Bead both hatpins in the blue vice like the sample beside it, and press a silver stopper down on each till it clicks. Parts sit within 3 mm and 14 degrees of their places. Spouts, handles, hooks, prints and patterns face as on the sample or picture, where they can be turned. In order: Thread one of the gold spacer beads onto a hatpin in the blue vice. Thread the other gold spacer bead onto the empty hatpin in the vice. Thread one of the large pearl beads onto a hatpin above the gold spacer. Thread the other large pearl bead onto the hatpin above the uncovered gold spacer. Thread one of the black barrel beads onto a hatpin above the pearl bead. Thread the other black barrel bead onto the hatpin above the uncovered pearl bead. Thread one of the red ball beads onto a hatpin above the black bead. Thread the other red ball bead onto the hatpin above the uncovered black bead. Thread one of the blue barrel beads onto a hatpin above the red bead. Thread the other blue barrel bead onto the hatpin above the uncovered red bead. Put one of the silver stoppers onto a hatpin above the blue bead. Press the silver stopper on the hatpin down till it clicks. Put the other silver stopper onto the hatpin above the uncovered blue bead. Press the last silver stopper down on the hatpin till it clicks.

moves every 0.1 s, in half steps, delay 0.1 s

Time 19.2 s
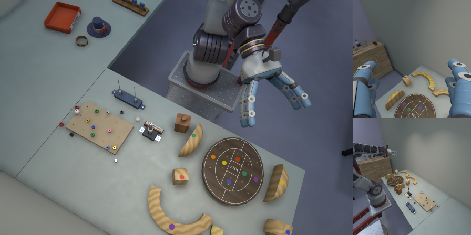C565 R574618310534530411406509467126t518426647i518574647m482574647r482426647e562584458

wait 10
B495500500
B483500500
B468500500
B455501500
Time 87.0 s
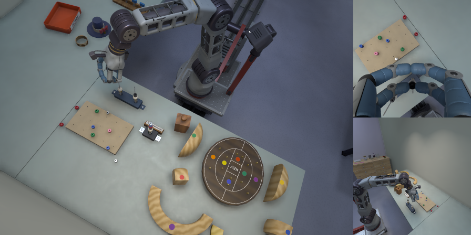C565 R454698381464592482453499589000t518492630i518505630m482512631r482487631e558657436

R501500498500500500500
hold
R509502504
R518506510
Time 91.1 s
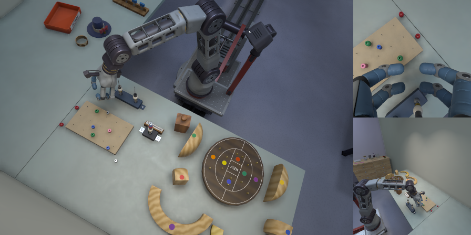C565 R442718372462591484459499591023t518480631i518520630m482520630r482480630e551659431

R412520442498510506500
R412528442498510506500
R413530443498508506500
R413532443498508506500
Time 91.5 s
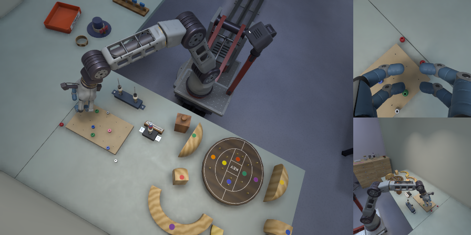C565 R423723360458589485466499594023t518480631i518520630m482520630r482480630e533667419

R415532444497510507500
R419532446497510507500
R425532451498508506500
R447532466
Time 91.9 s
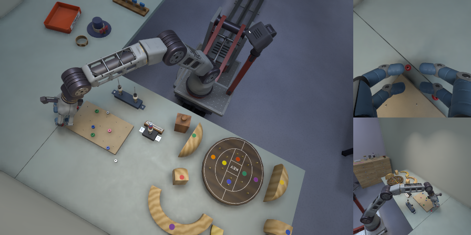C565 R405730348453587487472499596023t518480631i518520630m482520630r482480630e516681407

R469528480499502502500
R486514492499502502500
hold
hold
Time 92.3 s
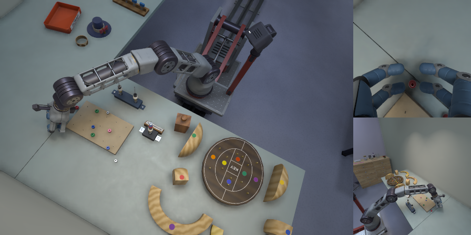C565 R399735344452587488474500597023t518480631i518520630m482520630r482480630e508690402

hold
R502510501
R502522501
R500524500
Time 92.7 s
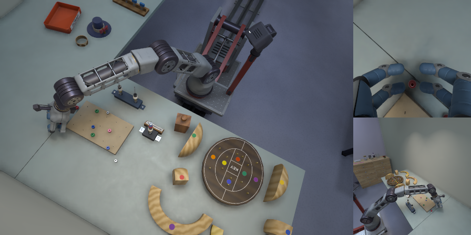C565 R399736344452587488474500597023t518480631i518520630m482520630r482480630e508690402

R500520500
R500520500
R500516500t500501500i500498500m500498500r500502500
R500510500t500505500i500495500m500495500r500505500
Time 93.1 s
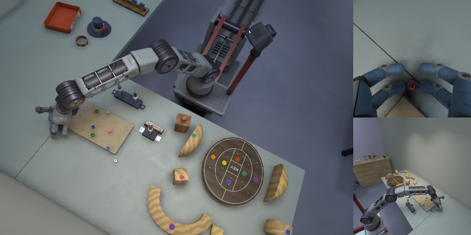C565 R399741344452587488474500597023t518480630i518519630m482520630r482480630e509689402

R500506500
Rt500504500i500495500m500495500r500505500
Rt500503500i500495500m500495500r500505500
Ri500495500m500495500r500505500
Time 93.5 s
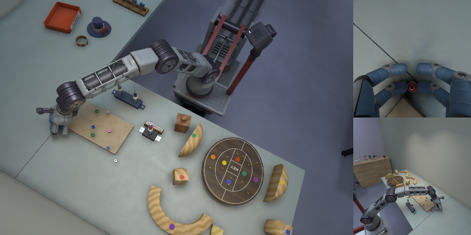C565 R399742344452587488474500597012t518486631i518514631m482515631r482485631e509689402

Rt500503500i500495500m500501500r500499500
Rt500503500i500495500m500501499r500499499
Rt500504500i500495500
Rt500504500i500495500
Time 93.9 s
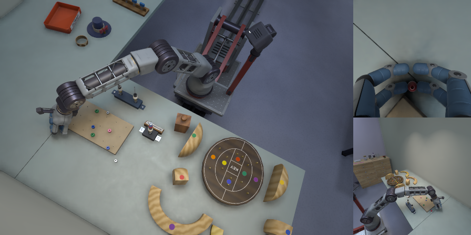C565 R399742344452587488474500597004t518489631i518509631m482515631r482485631e509689402

Rt500504500
Rt500504500
Rt500504500
R500498500t500500499i500498499m500499500r500501500
R500490500t500500498i500496497m500497499r500503499
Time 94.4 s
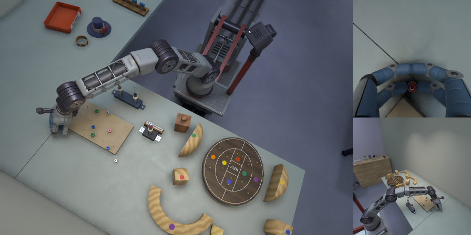C565 R399742344452587488474500597000t518493631i518506631m482516630r482484630e509689402

R502480501
R513466506500498500500t500502499i500495498m500496499r500504499
R527452509500496500500t500502499m500497499r500503499
R549442517500494500500
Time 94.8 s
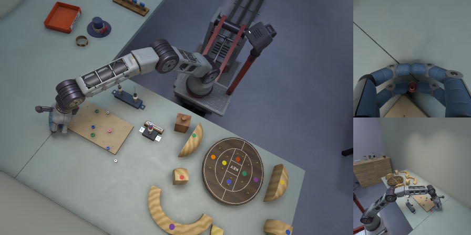C565 R400738345452587487474500596000t518492630i518505630m482514630r482485630e510688403

R568438525501492498500
R579434530501490498500
R581438530501490498500
R581438530501492498500
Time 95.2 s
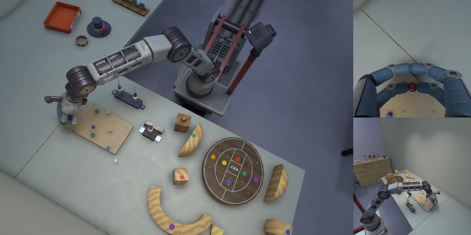C565 R413724349453587485468499595000t518492631i518504631m482514630r482486630e522676410

R580440528502492496500
R580440528502490496500i500497498
R581440530502490496500
R584446532501490498500t500501499
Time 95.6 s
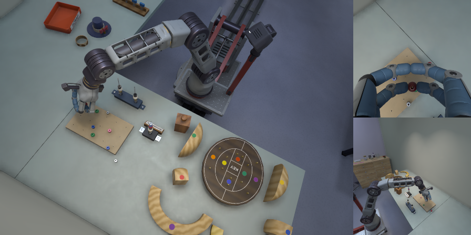C565 R433710357456588482461499592000t518492631i518504631m482514630r482486630e541664421

R589454532501490498500
R592466533502490496500i500498498
R593478536502490496500
R592490535502490496500
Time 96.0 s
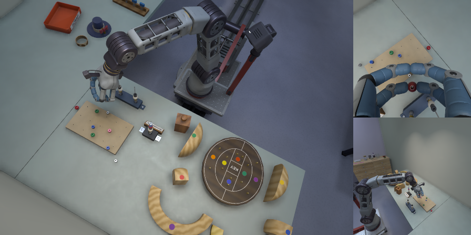C565 R450701363458588479455499589000t518491630i518504630m482514630r482486630e553659429

R587496531501492498500
R566500524501494498500
R543500516501496498500
R521502507
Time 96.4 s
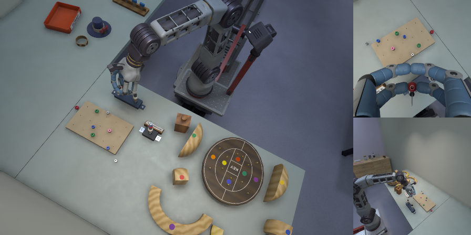C565 R468700369460589477449499586000t518492630i518504630m482514630r482486630e568656440

hold
hold
hold
R510504507
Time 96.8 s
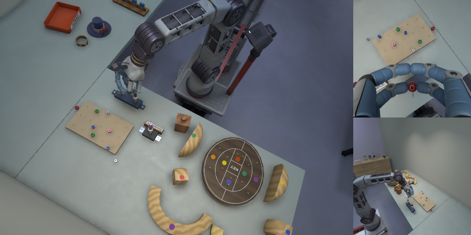C565 R471700370461589477449499586000t518492630i518504630m482514630r482486630e570656441

R520506513
R524506515
R522510514501500498500
R516514509
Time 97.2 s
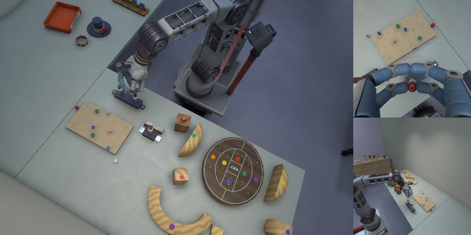C565 R475701372461589477449499586000t518492630i518504630m482514630r482486630e574656444

R507516505
R502518501
R500522500
R500526500
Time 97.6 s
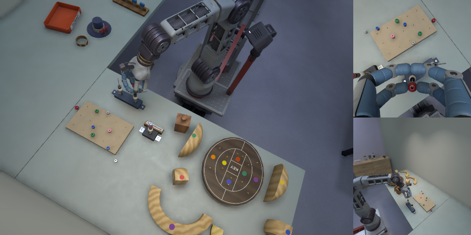C565 R477705374461589478449499586000t518492630i518504630m482514630r482486630e575656445

R500532500
R500546500
R500556500
R500548500
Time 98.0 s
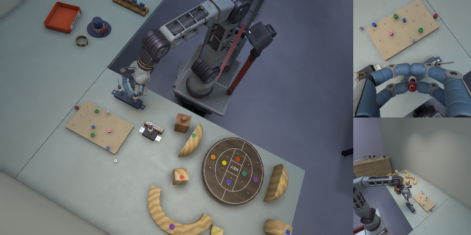C565 R477712374461589478449499586000t518492630i518504630m482514630r482486630e576656445

R500534500
R500518500
hold
hold
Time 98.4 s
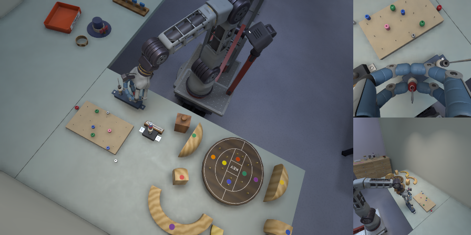C565 R477720374461589478448499586000t518492630i518504630m482514630r482486630e575656445

hold
Rt500498499i500502499m500499499r500501499
Rt500492500i500511500m500503500r500497500
Rt500488500i500516500m500505500r500495500
Rt500490501i500514501m500506501r500495501
hold
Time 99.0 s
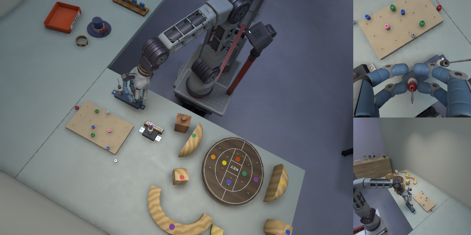C565 R477720374461589478449499586017t518482630i518515630m482517630r482482630e575656445

Rm500502500r500498500
Rt500501500i500501500
Rt500501500i500499500
Ri500499500
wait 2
R500484500498502499500
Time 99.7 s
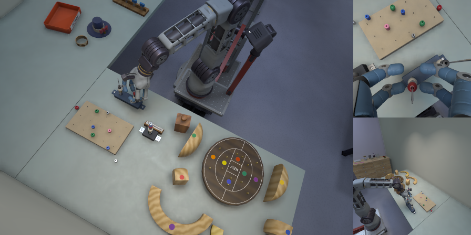C565 R477720374461589478449499586024t518480631i518520630m482520630r482480630e575656445

R497466501498508499500
R493442501501516498500
R485424500502522496500
R464426498502528496500
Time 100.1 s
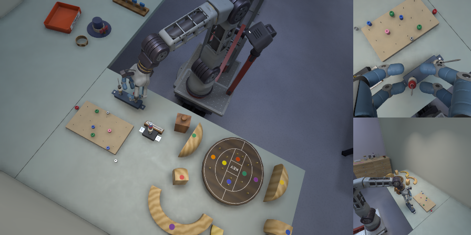C565 R476713374461590479454500589024t518480631i518520630m482520630r482480630e575656445

R441442496500534496500
R420472494500536496500
R406498490501534498500
R403522489501534498500
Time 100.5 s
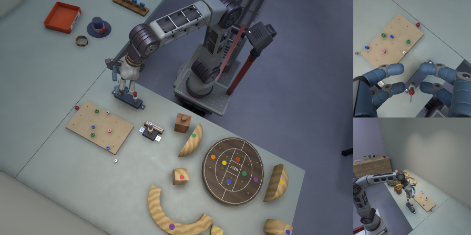C565 R464700374460591489476502597024t518480631i518520630m482520630r482480630e564656436

R406536490502534496500
R413550491500534496500
R416558492499534497500
R418562493501532498500
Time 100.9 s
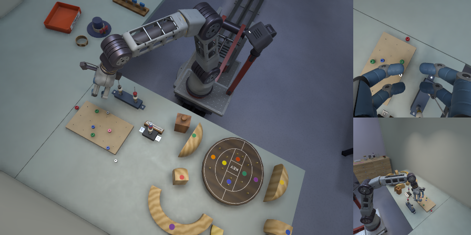C565 R444707372462592499502502600024t518480631i518520630m482520630r482480630e545662424

R419564491501532498500
R419564491501532498500
R421562492501532498500
R427562493499532497500
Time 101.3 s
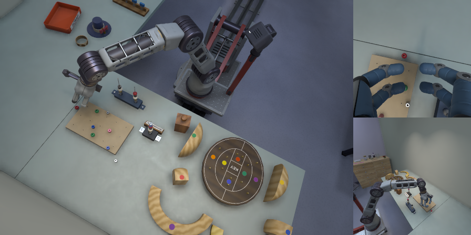C565 R426721370465593509527501596024t518480631i518520630m482520630r482480630e528671415

R438560493499528497500
R457548494501518498500
R476534496500508500500
R489516500500504500500
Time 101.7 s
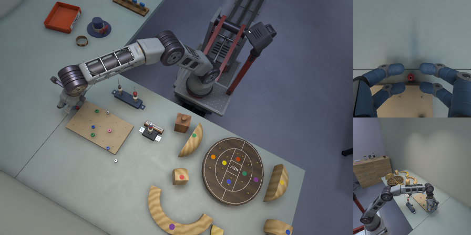C565 R413734369470594515545500589024t518480631i518520630m482520630r482480630e513683407

R497506501
hold
hold
R503510499
